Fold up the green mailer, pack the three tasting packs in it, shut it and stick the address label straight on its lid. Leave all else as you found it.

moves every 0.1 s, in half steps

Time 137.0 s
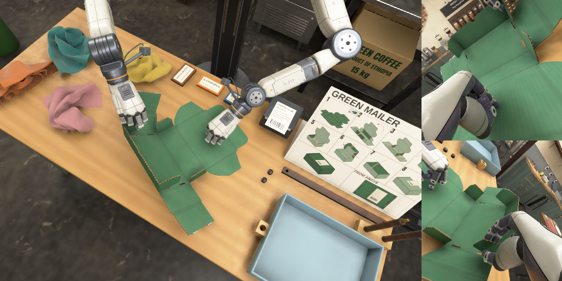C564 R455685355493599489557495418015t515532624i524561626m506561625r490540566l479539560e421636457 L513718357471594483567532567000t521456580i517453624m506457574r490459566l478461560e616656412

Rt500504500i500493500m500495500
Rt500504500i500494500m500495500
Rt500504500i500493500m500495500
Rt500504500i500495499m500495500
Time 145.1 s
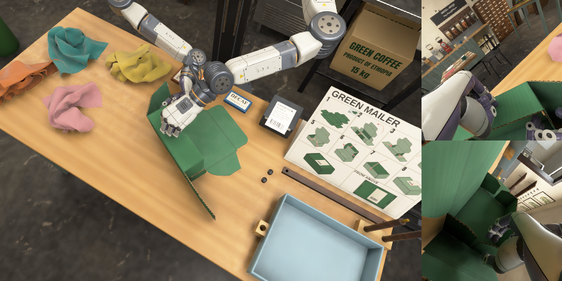C564 R475696369420511440560500420026t515526624i524567625m506567625r490541565l479539559e434657456 L479682347472595487573530562000t521456580i517450625m506457574r490459566l478461560e587632398

R536488525l500500501e512498493 Li500503499
R541484525 Li501504499
R541482522
R538482521500500500500 Li501504499
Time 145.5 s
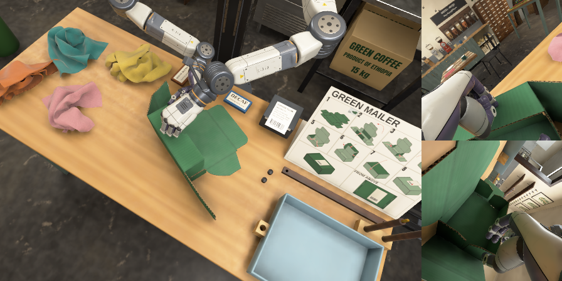C564 R484692374421511440560500420026t515526624i524567625m506567625r490540566l479539560e437657455 L479682347472595487573530562000t521456580i517451625m506457574r490459566l478461560e587632398

R528484516
R514492508 Li500503499
R503500501
hold
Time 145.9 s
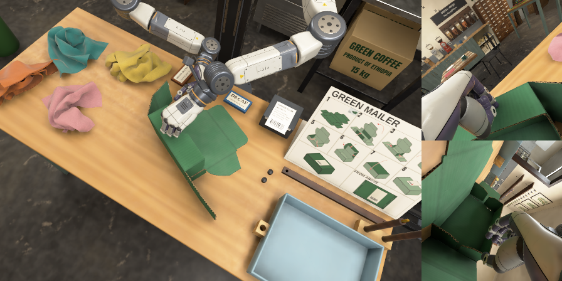C564 R488690377421511440560499420026t515526624i524567625m506567625r490540566l479539560e439658454 L479682347472595487573530562000t521456580i517453624m506457574r490459566l478461560e587632398

hold
Rt500499500i500502501
Rt500491502i500511503m500506502r500500503l500500501
Rt500477502i499525502m499519502r499501525l501498514 Li500501500
Rt500470500i498529499m499526502r496527550l499510538
